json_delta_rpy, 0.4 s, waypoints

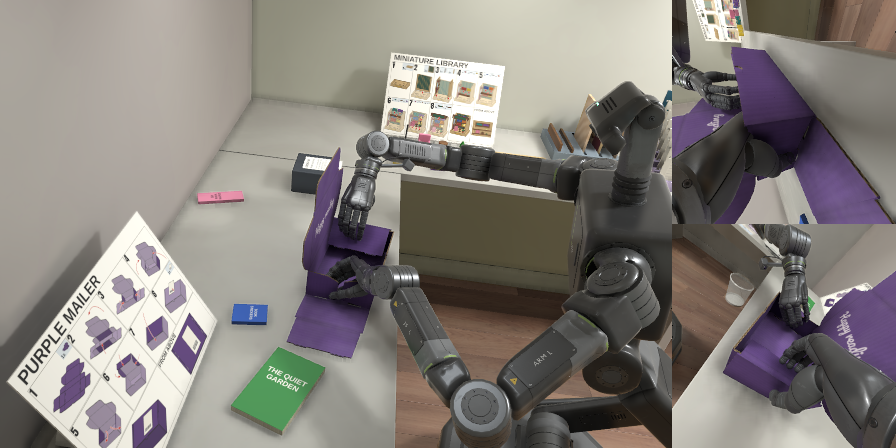R 599 -74 844, 0 12 -99, -6 99 12, 44, tips 15 18 124, 21 76 125, 4 76 126, -13 77 122, -27 78 109. L 595 137 805, 75 9 -65, -6 100 6, 0, tips 17 -39 124, 23 -52 125, 3 -51 126, -11 -49 119, -28 -47 108. Base. Camera 367 1104 1658, 20 -81 -56, -95 -30 9

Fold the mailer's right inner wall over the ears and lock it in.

{"right": {"position": {"x": 0.0, "y": 0.0, "z": -12.0}, "rotation": {"roll": -5.9, "pitch": 0.1, "yaw": 0.0}, "thumb": {"thumb_x": 0.0, "thumb_y": 0.6, "thumb_z": -0.7}, "index": {"index_x": 0.0, "index_y": 0.2, "index_z": 0.0}, "middle": {"middle_x": 0.0, "middle_y": -0.9, "middle_z": 0.3}, "ring": {"ring_x": 0.0, "ring_y": -0.2, "ring_z": 0.0}, "little": {"little_x": 0.0, "little_y": 0.4, "little_z": 0.4}}, "left": {"position": {"x": 1.3, "y": 2.5, "z": -2.0}, "rotation": {"roll": -0.1, "pitch": -0.7, "yaw": 0.2}, "grip": 0.01, "thumb": {"thumb_x": 8.8, "thumb_y": -23.7, "thumb_z": -10.1}, "index": {"index_x": -2.4, "index_y": 11.4, "index_z": -5.7}, "middle": {"middle_x": 0.5, "middle_y": 4.7, "middle_z": -2.2}, "ring": {"ring_x": 0.0, "ring_y": 4.1, "ring_z": -1.9}, "little": {"little_x": 0.8, "little_y": 1.6, "little_z": -0.8}}, "base": {"forward": 0.0, "left": -0.1, "turn_left": 0.0}}
